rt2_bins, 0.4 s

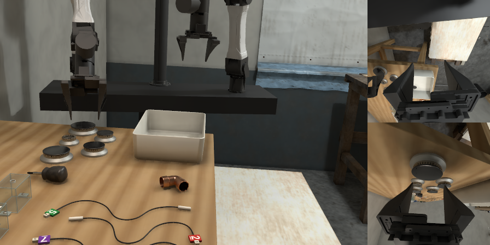R 424 -243 52, 64 5 -77, -9 100 -1, 75. L 252 97 210, 2 -1 -100, -2 100 -2, 75. Camera 1573 -88 384, -95 11 -29, 11 99 5

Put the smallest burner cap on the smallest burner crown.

0 168 177 152 127 111 89 210 128 128 128 128 128 128 0
